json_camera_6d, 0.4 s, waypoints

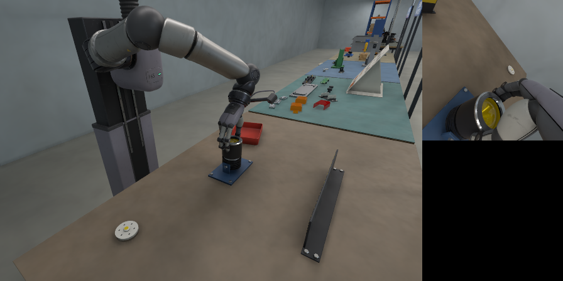R 61 8 645, 1 89 46, -60 38 -71, 52, tips 10 7 104, 19 72 105, 5 71 105, -9 36 47. Base. Camera 396, -2 -89 -46
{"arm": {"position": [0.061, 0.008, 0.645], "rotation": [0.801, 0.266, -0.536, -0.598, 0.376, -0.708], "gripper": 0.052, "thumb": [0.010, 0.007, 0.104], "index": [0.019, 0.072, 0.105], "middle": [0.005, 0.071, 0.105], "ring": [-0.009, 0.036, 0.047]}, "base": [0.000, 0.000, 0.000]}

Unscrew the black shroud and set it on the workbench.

{"arm": {"position": [0.063, 0.008, 0.641], "rotation": [0.935, -0.184, 0.303, 0.354, 0.422, -0.835], "gripper": 0.037, "thumb": [0.017, 0.032, 0.100], "index": [0.019, 0.060, 0.104], "middle": [0.005, 0.059, 0.103], "ring": [-0.009, 0.036, 0.047]}, "base": [0.000, 0.000, 0.000]}
